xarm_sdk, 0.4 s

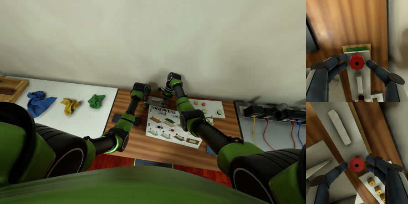R 571 -55 110, 0 0 -100, 88 -47 0, 43, tips 0 -31 146, 12 29 147, -12 29 146. L 596 112 108, 0 0 -100, 94 -33 0, 42, tips 0 30 145, 12 -29 146, -12 -29 146. Base. Camera 100 7 956, 47 5 -88, 10 -99 0
right.set_servo_cartesian([571.3, -55.0, 110.2, -180.0, 0.1, 62.1])
right.set_gripper_position(289)
right.move_thumb(0.0, -30.9, 145.8)
right.move_index(11.5, 29.1, 146.5)
right.move_middle(-11.5, 29.1, 146.3)
left.set_servo_cartesian([595.6, 112.3, 108.4, 179.9, 0.0, 70.8])
left.set_gripper_position(286)
left.move_thumb(0.0, 30.3, 145.2)
left.move_index(11.5, -29.3, 146.3)
left.move_middle(-11.5, -29.3, 146.4)
base.move(0.0, 0.0, 0.0)

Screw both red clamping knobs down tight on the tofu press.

right.set_servo_cartesian([571.5, -54.0, 108.6, -180.0, 0.1, 62.1])
right.set_gripper_position(224)
right.move_thumb(0.0, -24.9, 145.8)
right.move_index(11.5, 24.1, 146.5)
right.move_middle(-11.5, 25.1, 146.3)
left.set_servo_cartesian([595.5, 113.3, 109.6, 179.9, 0.0, 70.8])
left.set_gripper_position(232)
left.move_thumb(0.0, 26.3, 145.2)
left.move_index(11.5, -25.3, 146.3)
left.move_middle(-11.5, -24.3, 146.4)
base.move(-0.1, -0.1, 0.0)
